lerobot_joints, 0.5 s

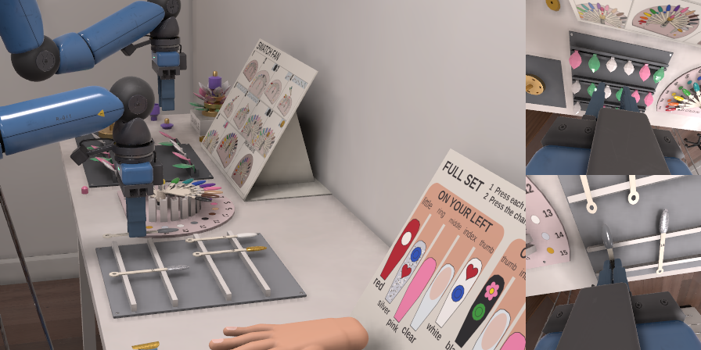R joints -8 -18 117 0 -99 9, 324 -180 51, 1 0 -100, 0 -100 0, 7. L joints 22 13 100 0 -112 -22, 472 375 134, 1 0 -100, 0 -100 0, 31. Torso joints 758. Base. Camera 148 -1572 594, 26 92 -31, 96 -27 1
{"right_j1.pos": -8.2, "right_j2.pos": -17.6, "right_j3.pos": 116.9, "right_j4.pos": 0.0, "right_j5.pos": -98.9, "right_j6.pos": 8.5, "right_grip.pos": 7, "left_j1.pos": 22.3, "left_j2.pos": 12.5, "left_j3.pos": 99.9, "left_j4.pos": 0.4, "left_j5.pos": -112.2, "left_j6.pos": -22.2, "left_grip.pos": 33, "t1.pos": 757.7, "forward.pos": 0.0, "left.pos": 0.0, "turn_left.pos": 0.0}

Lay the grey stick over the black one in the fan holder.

{"right_j1.pos": -21.2, "right_j2.pos": -6.4, "right_j3.pos": 116.4, "right_j4.pos": 0.0, "right_j5.pos": -109.9, "right_j6.pos": 48.3, "right_grip.pos": 0, "left_j1.pos": 22.4, "left_j2.pos": 12.5, "left_j3.pos": 99.9, "left_j4.pos": 0.4, "left_j5.pos": -112.2, "left_j6.pos": -22.2, "left_grip.pos": 33, "t1.pos": 757.7, "forward.pos": -0.1, "left.pos": 0.2, "turn_left.pos": 0.0}
